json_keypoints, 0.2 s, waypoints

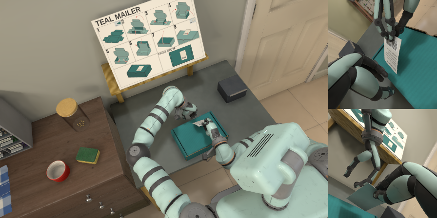R 486 8 910, 76 6 -64, 64 -17 75, 0, tips 12 33 104, 16 41 105, 3 43 105. L 562 54 889, 1 21 -98, 6 98 21, 22, tips 13 -22 105, 18 -56 105, 3 -56 105. Base. Camera 21 262 1876, 54 -10 -84, -35 -93 -12
{"right": {"points": [394.9, 1.1, 986.8, 480.1, 9.8, 902.1, 492.9, 6.3, 917.0], "thumb": [11.9, 33.0, 104.3], "index": [16.4, 40.8, 105.0], "middle": [3.1, 43.1, 105.2]}, "left": {"points": [560.7, 29.4, 1006.4, 563.1, 74.8, 893.4, 560.7, 33.8, 884.7], "thumb": [12.6, -21.8, 104.6], "index": [17.6, -56.3, 105.4], "middle": [3.3, -56.4, 105.4]}, "base": [0.0, 0.0, 0.000]}

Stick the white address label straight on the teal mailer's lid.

{"right": {"points": [393.6, 1.2, 982.0, 478.9, 9.9, 897.5, 491.8, 7.6, 912.6], "thumb": [13.7, 42.5, 101.3], "index": [16.7, 32.7, 101.5], "middle": [3.1, 41.1, 104.2]}, "left": {"points": [560.7, 30.2, 1005.8, 563.0, 75.7, 892.8, 560.6, 34.5, 884.0], "thumb": [12.6, -22.5, 104.9], "index": [17.5, -56.5, 105.5], "middle": [3.3, -55.7, 105.0]}, "base": [0.1, -0.2, 0.000]}
